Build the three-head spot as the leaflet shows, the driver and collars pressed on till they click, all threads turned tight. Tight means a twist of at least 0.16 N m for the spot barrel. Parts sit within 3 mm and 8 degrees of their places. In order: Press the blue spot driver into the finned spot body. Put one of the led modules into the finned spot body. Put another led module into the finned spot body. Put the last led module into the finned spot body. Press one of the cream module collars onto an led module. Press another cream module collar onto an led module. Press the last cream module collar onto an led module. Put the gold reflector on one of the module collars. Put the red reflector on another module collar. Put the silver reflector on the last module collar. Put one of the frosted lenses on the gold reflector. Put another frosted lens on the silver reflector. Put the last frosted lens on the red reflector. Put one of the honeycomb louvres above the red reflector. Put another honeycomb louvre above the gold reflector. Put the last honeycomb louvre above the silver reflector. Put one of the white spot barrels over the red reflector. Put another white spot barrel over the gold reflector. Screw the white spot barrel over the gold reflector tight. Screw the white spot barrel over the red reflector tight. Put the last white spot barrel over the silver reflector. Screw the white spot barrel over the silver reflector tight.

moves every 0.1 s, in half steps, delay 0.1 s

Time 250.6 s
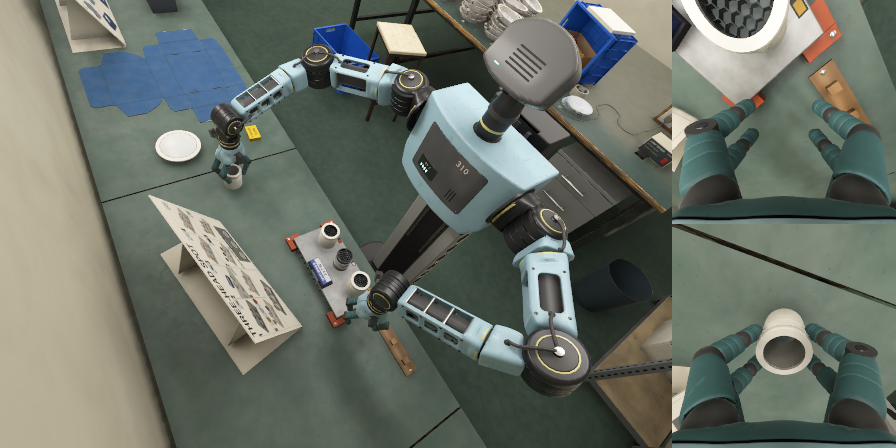C557 R458717426499600500565501576042t518471630i519529631m481529631r481472631e517642472 L563715312500600500598500482058t519537631i519462632m481462631r481538631e620626274

R579440442500396500500
R591450433500380500500
R595458431500376500500
R595464431501374498500
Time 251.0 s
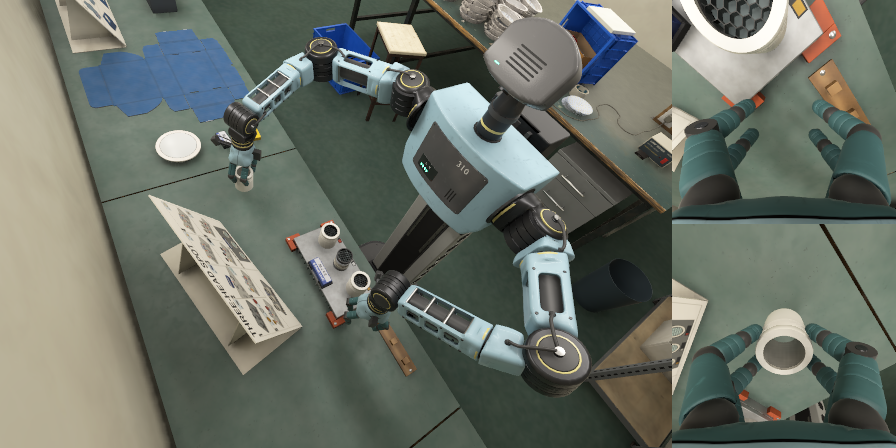C557 R469708418499600500522501598042t518471630i519529631m481529631r481472631e519638475 L563715312500600500598500482058t519537631i519462632m481462631r481538631e620626274

R598466430501374498500
R599468428501372498500
R600466427500372500500e487494476
R601466425498372499500e483494466
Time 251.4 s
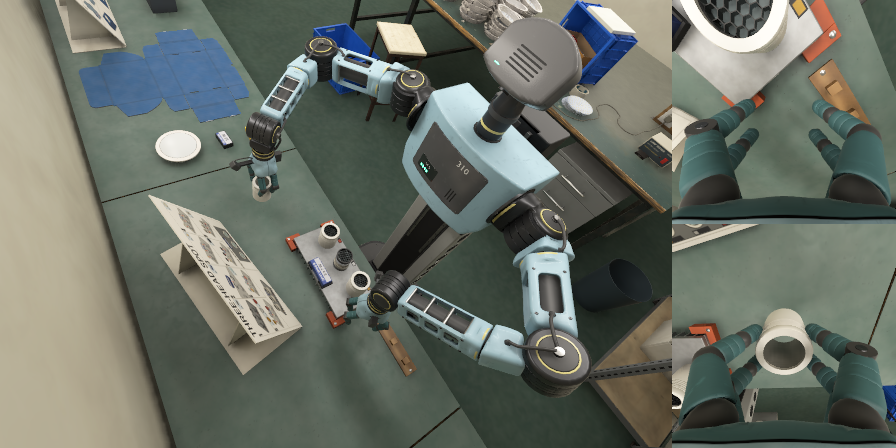C557 R486702405499600500444500583042t518471630i519529631m481529631r481472631e518637475 L563715312500600500598500482058t519537631i519462632m481462631r481538631e620626274

R602466426499374497500e479492457
R602468426501374498500e477496449
R601468425501374498500e475494441
R601468425500374500500
